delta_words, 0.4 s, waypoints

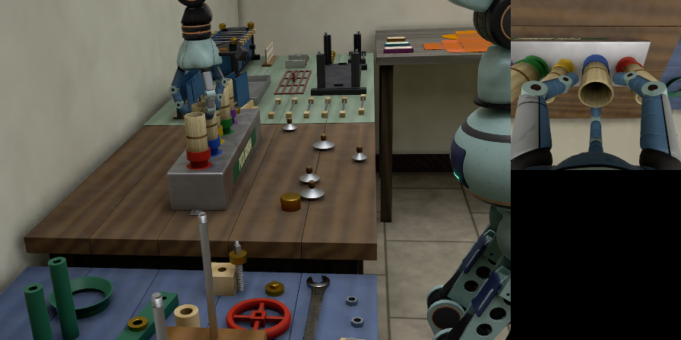R -133 368 1365, 0 100 0, -63 0 -78, 59, tips 0 -37 146, 32 18 146, -32 19 146. Base. Camera 1352, -2 35 94, 100 6 0

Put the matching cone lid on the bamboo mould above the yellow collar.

R right 23 up 53 away 8 open 1t500500500i500500500m500500500
